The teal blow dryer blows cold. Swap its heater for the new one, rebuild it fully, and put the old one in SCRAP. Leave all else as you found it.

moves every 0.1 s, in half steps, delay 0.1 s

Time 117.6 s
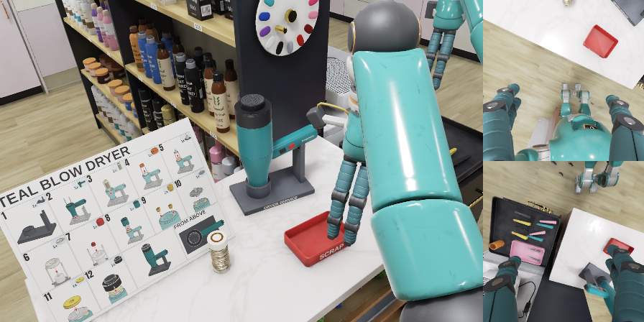C537 R595600455500600500446500416126t500425646i512574647m488574647e598578390 L532601359500600501554499584126t500575645i512426647m488426647e535578293

hold
R500496500 L500496500
R501488499e506484497 L501486499e504486498
R501474499e507470496 L503474500e506472497
R501462499501500501500e508460497 L503462500501500501500e508460497
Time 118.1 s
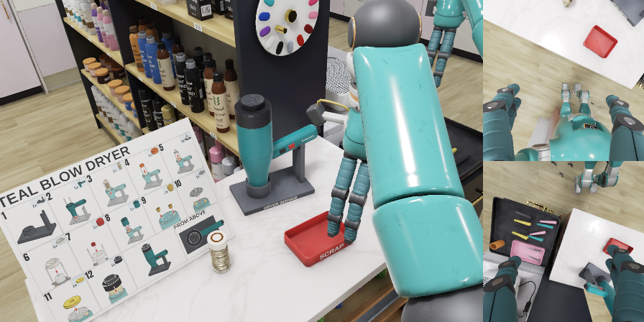C537 R595598455500600500446500416126t500425646i512574647m488574647e599576390 L532598358500600501554499584126t500575645i512426647m488426647e535577293

R501454499e510458501 L501454499e508458500
R503446500e513454504 L501446499e510456504
R501450501e510454504 L500450500e509456503
R500454500e510454501 L500454500e508454500
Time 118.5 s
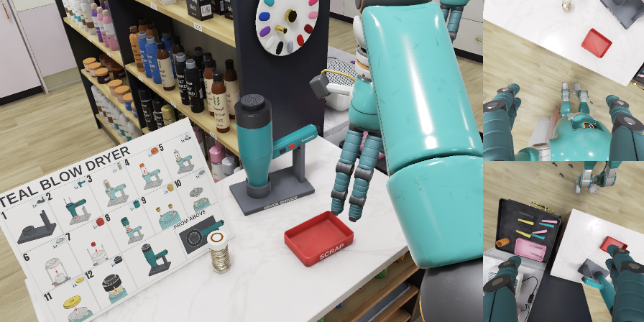C537 R596587455500600501446501416126t500425646i512574647m488574647e601567390 L533588358500600501554499584126t500575645i512426647m488426647e537568293

R501454499e508456500 L501456499e508456500
R501454499501500501500e508458500 L501456499501500501500e508458500
R501458499e507460498 L503458500e508460500
R501460499e507460498 L501460499e508460500
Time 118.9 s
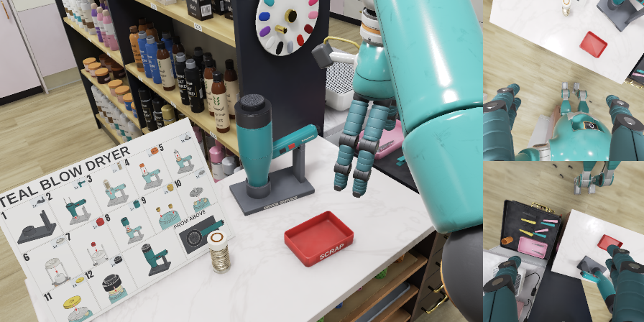C537 R596577454499600501445501416126t500425646i512574647m488574647e603557390 L533578358499600502554499584126t500575645i512426647m488426647e539558293

R500462500e507460498 L500460500e507460498
R500460500e508458500 L500460500e508458500
R503458500500500503500e510458498 L501458499e510456498
R503458500e511456500 L503458500e510458498
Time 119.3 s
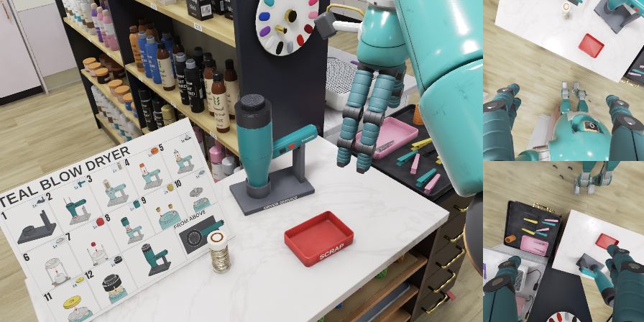C537 R596568454499600502446501416126t500425646i512574647m488574647e605548390 L533569358499600502554499584126t500575645i512426647m488426647e541549293

R501456499e513454498 L503456500500500503500e511456500
R501456499e517454499 L500456500e514454500
R500456500e518456501 L500458500500500500500e518454501
R497462503e521458504 L499464501e523458502
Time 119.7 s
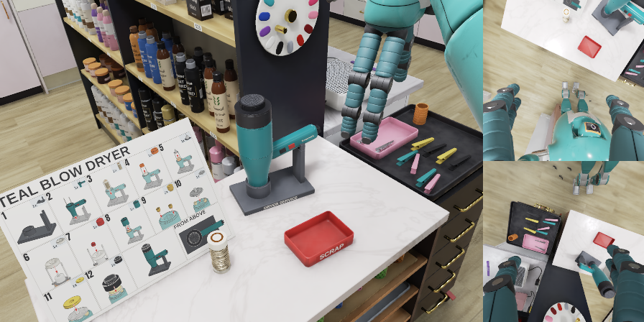C537 R597559454498600501446500416126t500425646i512574647m488574647e608538390 L534560358498600502554500584126t500575645i512426647m488426647e544540293

R496474504499500499500e523464505 L496474502499500499500e524462503
R493488504e521474506 L493488504e523472505
R492500506500500497500e512488505 L490500507500500497500e512488508
R493510504 L490510505
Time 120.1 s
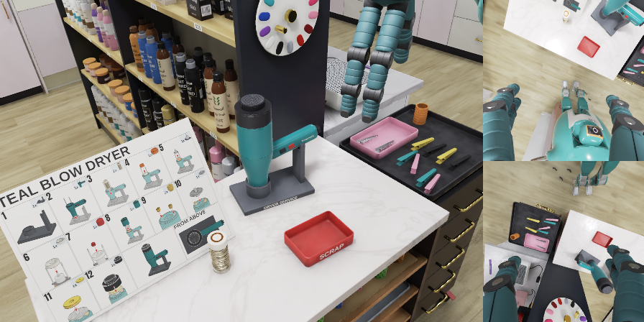C537 R596553454499600501446500416126t500425646i512574647m488574647e613531391 L533553358499600501554500584126t500575645i512426647m488426647e549531294

R494512503499500499500 L493512502
hold
hold
R506494497500500500500 L506496497500500500500 E500541
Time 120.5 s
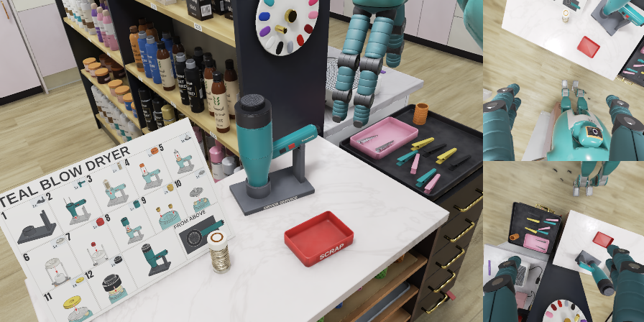C537 R595555455500600500446500416126t500425646i512574647m488574647e613531392 L532555359500600501554499584126t500575645i512426647m488426647e548532295

hold
hold
hold
hold
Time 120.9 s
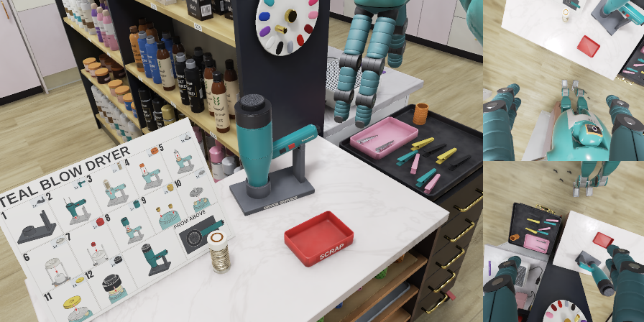C537 R595555455500600500446500416126t500425646i512574647m488574647e613531392 L532556359501600501554499584126t500575645i512426647m488426647e549532295

hold
R500498500501500499500t500501500i500499500m500499500
R497500500510502493500t500509500i500491500m500491500e495502485
R496500499518506484500t500512500i500488500m500488500
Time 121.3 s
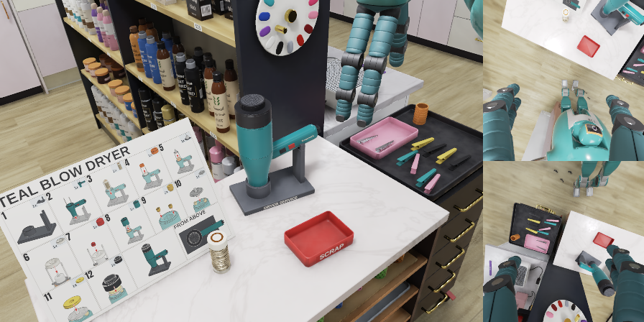C537 R595554455501600501445502416126t500426646i512573647m488573647e613531392 L532555359501600501554499584126t500575645i512426647m488426647e549532295

R494502495533512468500t500511500i500489500m500489500
R491504495546516453500t500505500i500501500m500501500
R487508496555518444500t500509502i500493501m500493501
R487510499557520439500t500497499i500497499m500497499e450592459
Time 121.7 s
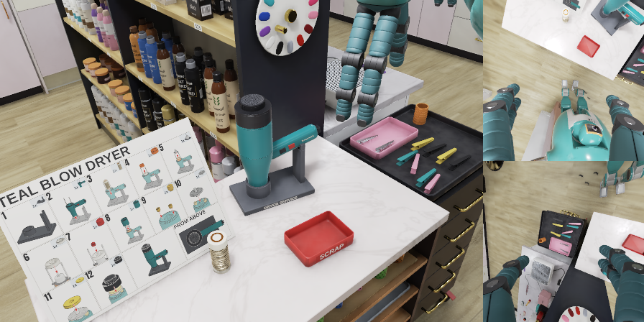C537 R595555455524595522443532425106t500438646i512562647m488562647e606539384 L532555359501600501554499584126t500575645i512426647m488426647e549532295

R490512499559522437500t500499499i500497499m500497499e456600468
R490512499559522437500t500500499e462606479
R490514502559522437500t500520501i500486501m500486501e469612493
R489514503559524437500t500502500i500499500m500499500e479614508
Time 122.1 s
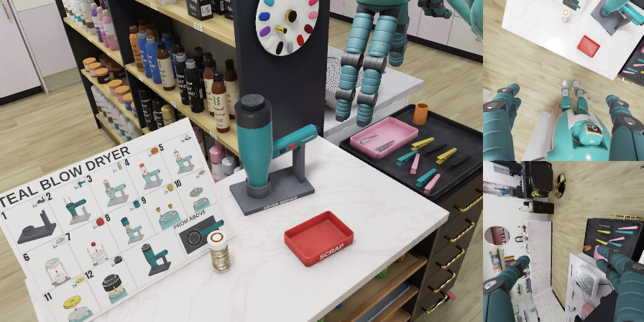C537 R593557455570550551464586464101t500440646i512559647m488559647e597560377 L532555359501600501554499584126t500575645i512426647m488426647e549532295

R492512503560524438500t500497499e487610520
R494514503562524440500e494610530
R496516504562524440500e501608542
R495514506562522440500e510604553
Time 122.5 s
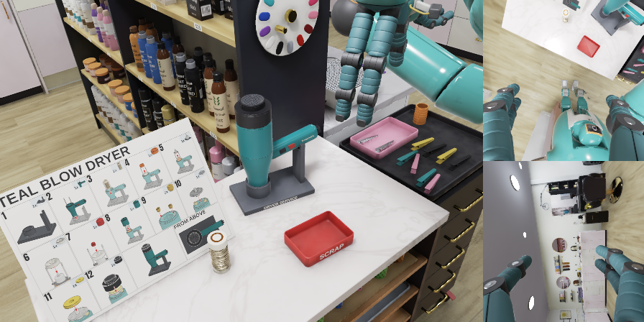C537 R591559456588490546505599511098t500442646i512557647m488557647e593584381 L532555359501600501554499584126t500575645i512426647m488426647e549532295

R496512507563522441500e519596564
R497514509564522440500e528590573
R499514510564520440500e537582578
R500510508563518441500
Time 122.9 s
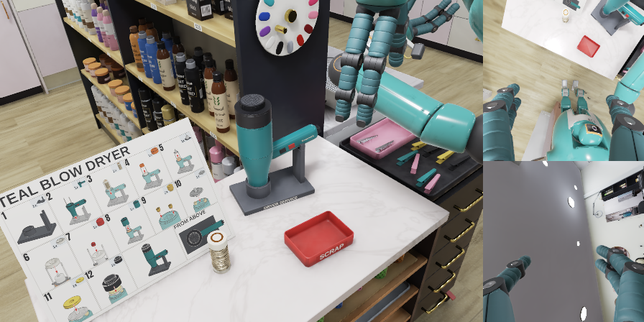C537 R590561457576437514550572549099t500441645i512557647m488557647e597605394 L532555359501600501554499584126t500575645i512426647m488426647e549532295

R500508508563516441500
R500508508563514438500
R500506508563514438500
R502504507562516437500e565522588
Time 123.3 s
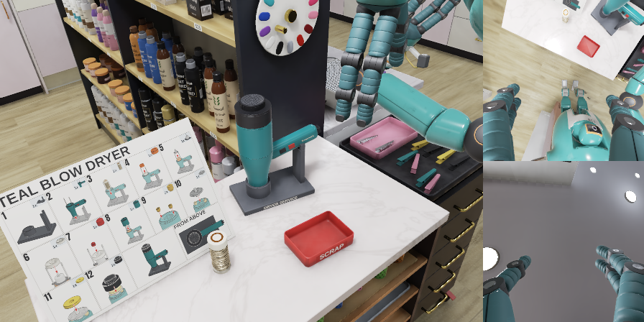C537 R589562457541414470576515563099t500441645i512558647m488558647e608619413 L532555359501600501554499584126t500575645i512426647m488426647e549532295

R502504507560516436500
R502502507560516436500e587504597
R500502506559516437500e601492603
R500500506557518436500e602474596
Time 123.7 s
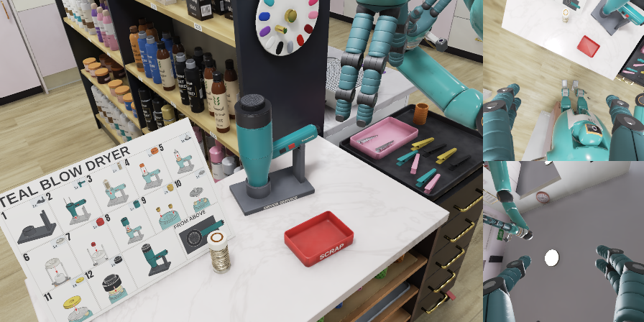C537 R588564458496428430574451546099t500441645i512558647m488558647e624622433 L532555359501600501554499584126t500575645i512426647m488426647e549532295

R499498504559518437500e595452583
R497498503559520437500e587434573
R496498502559522437500e583418564
R497494500560522438500e575402551
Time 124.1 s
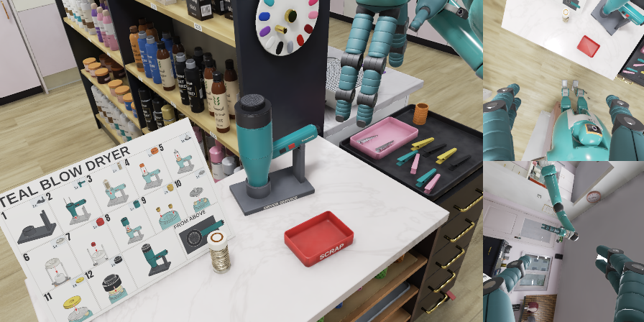C537 R587565458461475411544410506099t500441645i512558647m488558647e644613451 L532555359501600501554499584126t500575645i512426647m488426647e548532295

R496496499562522440500e564390537
R494498497563522441500e549384524
R493498499565522443500e536378512
R493502499565520445500
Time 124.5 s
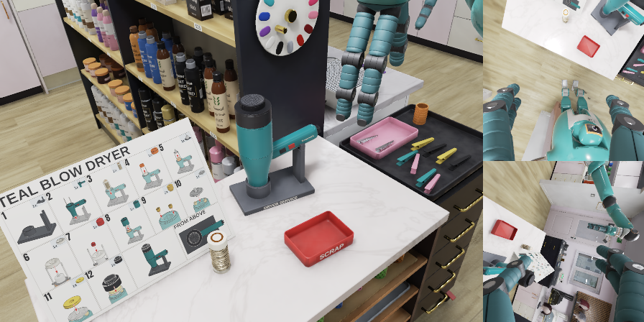C537 R586566458450529419505407464099t500441645i512558647m488558647e658590460 L532555359501600501554499584126t500575645i512426647m488426647e549532295

R493502499561516450500
R491500497556514454500e475420482
R490502496552514456500e479416478
R491502495551512457500e485412472
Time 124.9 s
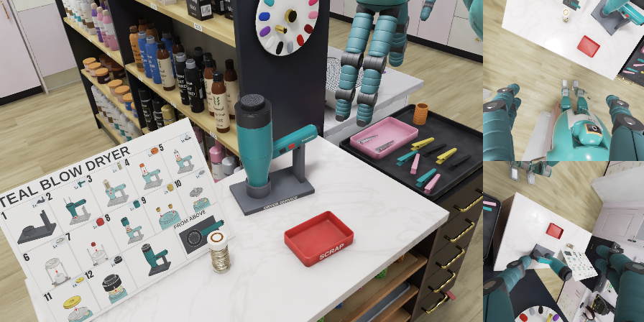C537 R584568459465581454464443426099t500441645i512558647m488558647e657569458 L532555359501600501554499584126t500575645i512426647m488426647e549532295

R491504495550508459500e483414465
R491506495544506462500e477424463
R493504496540506466500e477436463
R496504499529506475500e481454471
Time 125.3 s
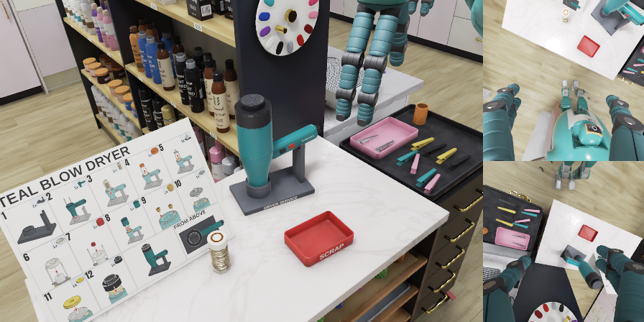C537 R583568459490599488448484416099t500441645i512558647m488558647e652551451 L532555358501600501554499584126t500575645i512426647m488426647e549532295

R497502500518504484500
R499502501510502493500
hold
hold
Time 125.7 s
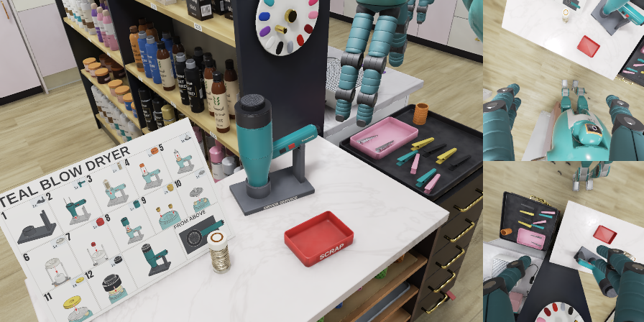C537 R583569459500600500445500416099t500441645i512558647m488558647e649545447 L532555359501600501554499584126t500575645i512426647m488426647e549532295

hold
B502502501
B508506503
B517513505
B526519508
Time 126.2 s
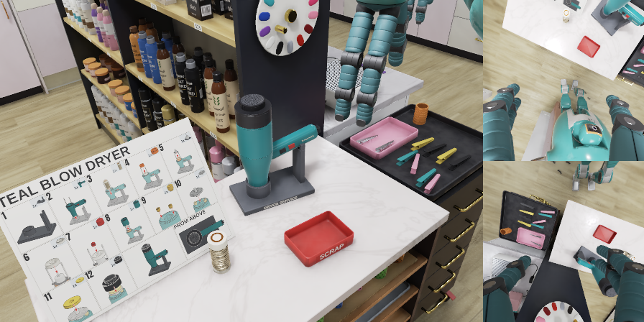C537 R582569459499600501446500416099t500441645i512558647m488558647e647545446 L532555358500600501554499584126t500575645i512426647m488426647e547532294

B534525511
B540530513
B544534514
B545535514
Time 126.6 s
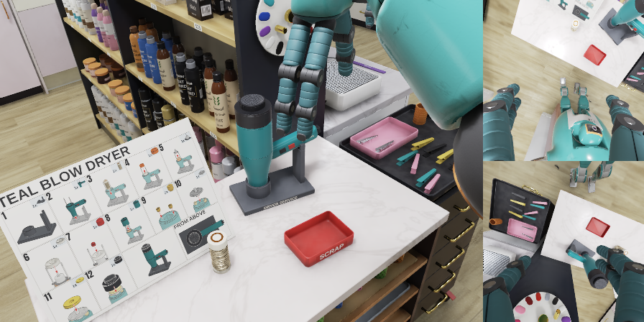C537 R560569456500600500448500414099t500441645i512558647m488558647e626545445 L513555353500600501551499586126t500575645i512426647m488426647e531532290

B545535514
B544534514
B541531513
B536527512
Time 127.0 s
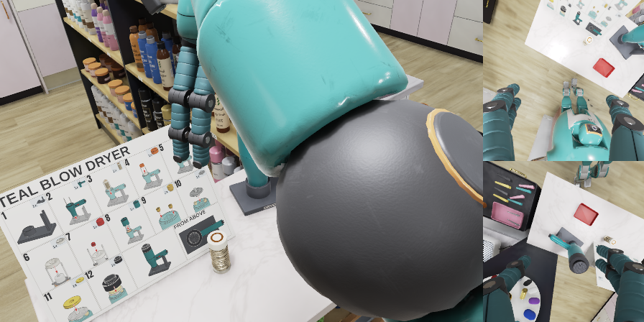C537 R530569449500600500452500412099t500441645i512558647m488558647e596545442 L487555345501600501547499588126t500575645i512426647m488426647e508532283

B529522510
B521516507
B513509504
hold
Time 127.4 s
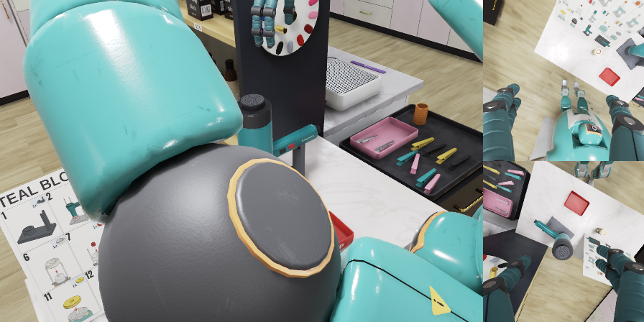C537 R509569444500600501455501411099t500441645i512558647m488558647e576545439 L469555339501600501545499589126t500575645i512426647m488426647e493532277

hold
hold
hold
hold
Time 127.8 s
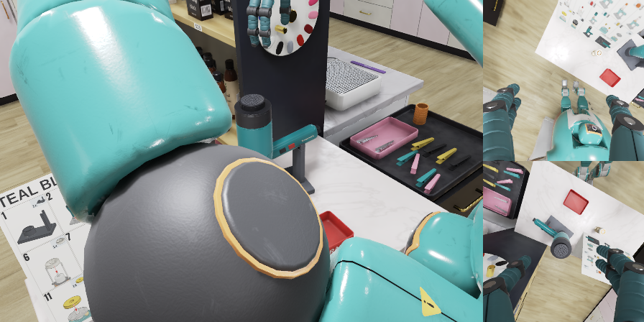C537 R508569444500600500455500411099t500441645i512558647m488558647e575545439 L469555339500600501545499590126t500575645i512426647m488426647e492532277

hold
hold
hold
hold
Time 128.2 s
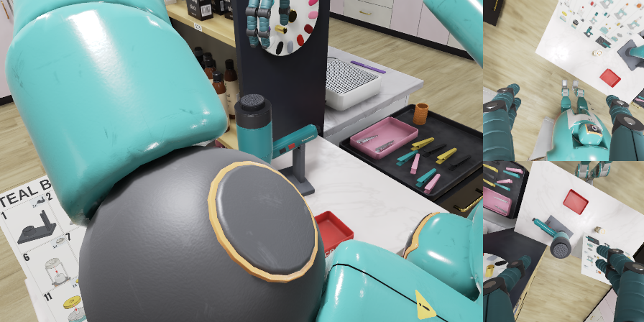C537 R508569444500600500455500411099t500441645i512558647m488558647e575545439 L468555339501600501544499590126t500575645i512426647m488426647e491532277

hold
E496504
E476519
E446543
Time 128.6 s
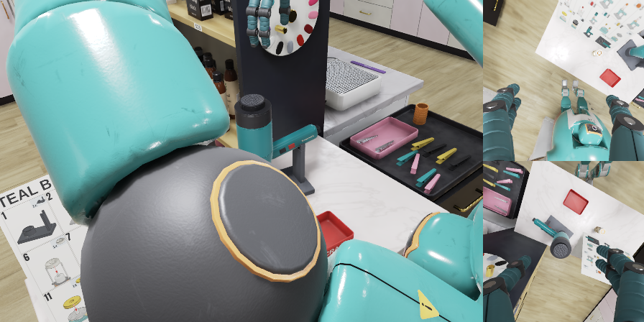C537 R508569444500600500455500411099t500441645i512558647m488558647e575545439 L468555339501600501544499590126t500575645i512426647m488426647e491532277

E418564
E407573
E418563
E447541
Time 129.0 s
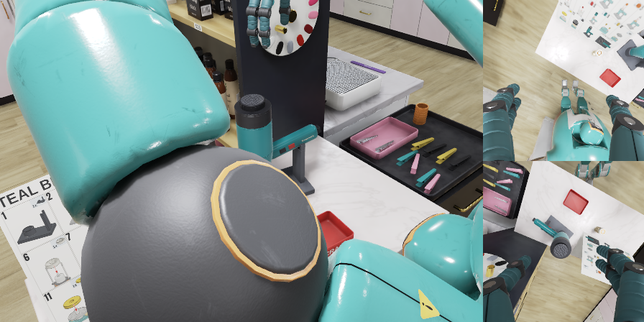C537 R508569444500600500455500411099t500441645i512558647m488558647e575545439 L468555339501600501544499590126t500575645i512426647m488426647e491532277

hold
hold
hold
hold
